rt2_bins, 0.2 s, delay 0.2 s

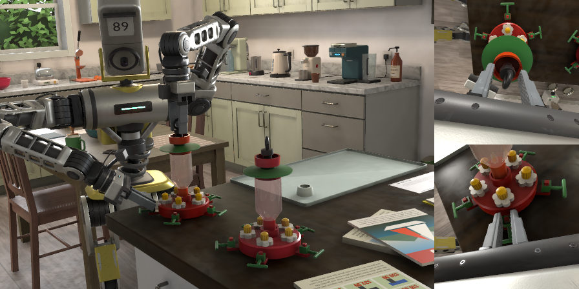R 426 -43 32, 19 80 -57, 97 -23 0, 15. L 447 41 229, -1 -2 -100, 99 13 -1, 42. Base. Camera 1742 -346 486, -91 34 -22, 36 93 -5

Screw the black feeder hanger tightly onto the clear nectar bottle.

0 128 128 128 128 128 128 254 128 128 128 128 128 128 255 128 128 128
